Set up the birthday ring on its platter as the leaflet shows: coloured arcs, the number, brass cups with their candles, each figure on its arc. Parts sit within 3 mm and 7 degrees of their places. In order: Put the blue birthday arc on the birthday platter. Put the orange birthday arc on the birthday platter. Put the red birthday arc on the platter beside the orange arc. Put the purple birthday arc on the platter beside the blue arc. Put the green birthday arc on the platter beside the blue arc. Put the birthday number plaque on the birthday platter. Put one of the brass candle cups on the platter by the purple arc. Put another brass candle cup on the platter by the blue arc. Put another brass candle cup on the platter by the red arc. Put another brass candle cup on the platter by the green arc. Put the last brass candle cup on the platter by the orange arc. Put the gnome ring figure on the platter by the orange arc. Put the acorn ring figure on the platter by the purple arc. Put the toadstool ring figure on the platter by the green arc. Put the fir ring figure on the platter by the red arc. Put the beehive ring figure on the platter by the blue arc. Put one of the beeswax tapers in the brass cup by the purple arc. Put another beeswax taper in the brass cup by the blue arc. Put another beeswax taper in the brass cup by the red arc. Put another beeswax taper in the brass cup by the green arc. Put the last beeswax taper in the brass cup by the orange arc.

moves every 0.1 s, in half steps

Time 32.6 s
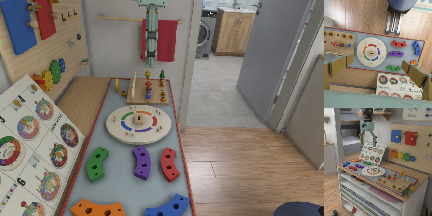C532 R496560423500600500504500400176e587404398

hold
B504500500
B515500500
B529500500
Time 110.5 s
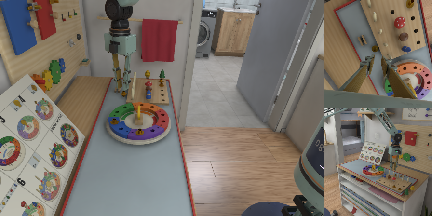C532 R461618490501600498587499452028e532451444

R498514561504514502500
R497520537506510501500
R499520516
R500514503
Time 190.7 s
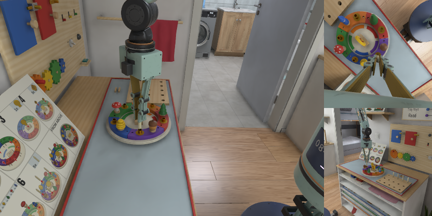C532 R489609410500600500567500426010e535417398

R501508502
R500510500
R500510500
R500512500
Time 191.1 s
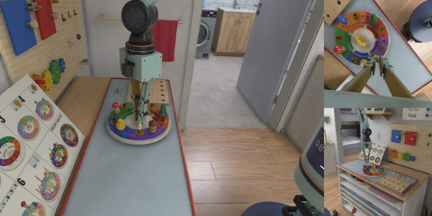C532 R489611410500600500567500426010e534418398

R502512499
R502512499
R500510500
R500510500
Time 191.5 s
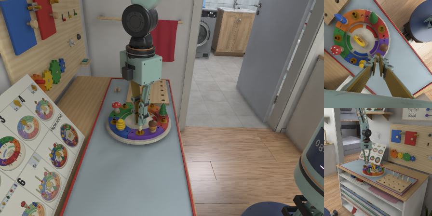C532 R489614410500600500567500426010e532420399

R500508500
hold
hold
R500500500500500500512
hold
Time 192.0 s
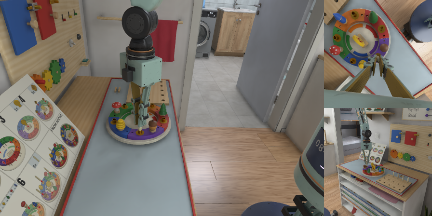C532 R489615410500600500567500426010e532421399

hold
hold
hold
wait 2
R500498500
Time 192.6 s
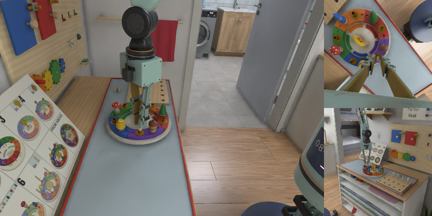C532 R489615410500600500567500426022e532421399

R500494500
R500486500
R500474500
R500452503
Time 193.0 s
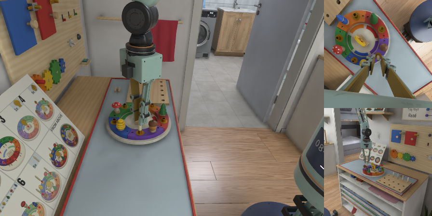C532 R489610410500600500567500426022e533418398

R499436506500500500503
R497442520
R494462539
R487484570
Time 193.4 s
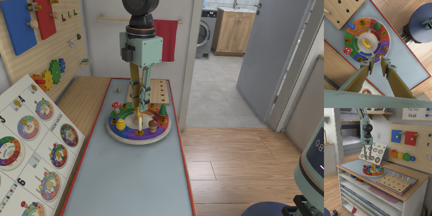C532 R488600416500600500567500426025e540411399

R483496592
R479502610
R478502621
R478500625
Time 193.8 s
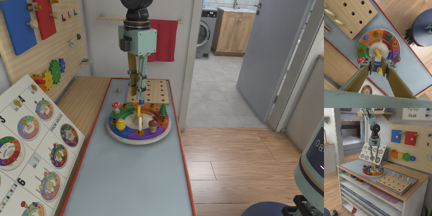C532 R484599440501600499567498426025e541415413

R478502625
R478502625
R477500627
R478502625
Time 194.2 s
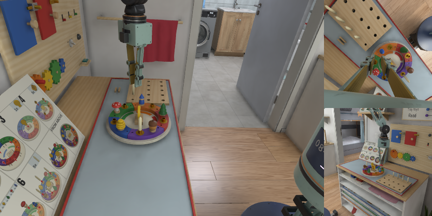C532 R479599466501600498567498426025e543422429

R477500624
R478504621
R479506613
R483520592
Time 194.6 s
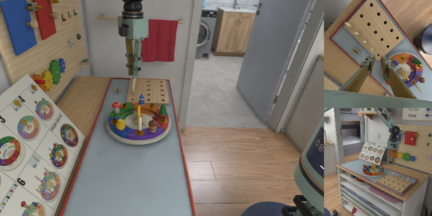C532 R474600491501600498567498426025e543432443

R487532567
R493544540
R496546518
R496536505
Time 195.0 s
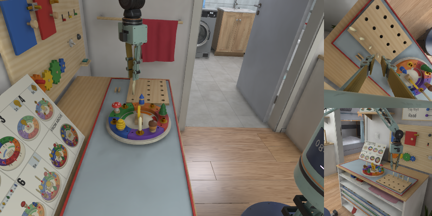C532 R473609498501600498567498426025e541442450

R498520501
R499508498
R499504498
hold
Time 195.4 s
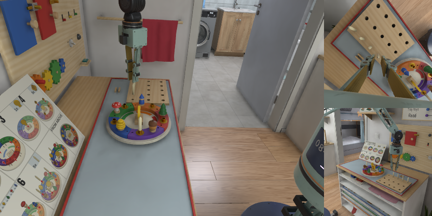C532 R473611498500600500567500426025e540443450

hold
hold
R502508499
R500518500
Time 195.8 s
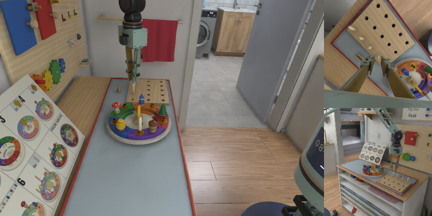C532 R473612498500600500567500426025e540443450

R500532500
R500544500
R500546500
R498542501
